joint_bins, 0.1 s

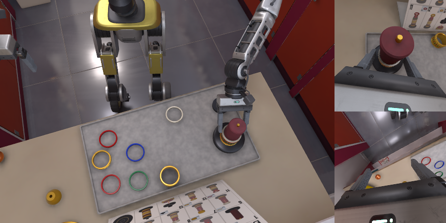R joints -14 131 21 116 -53 76 -146, 361 -299 1091, 0 0 -100, 0 100 0, 110. L joints 76 80 -98 110 40 -37 -121, 506 386 900, 71 1 -71, 2 -100 0, 76. Torso joints 416. Base. Camera 794 137 1738, -39 2 -92, 4 100 1

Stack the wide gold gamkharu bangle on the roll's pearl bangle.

128 128 128 128 128 128 128 255 127 136 129 140 124 124 132 176 128 128 128 128
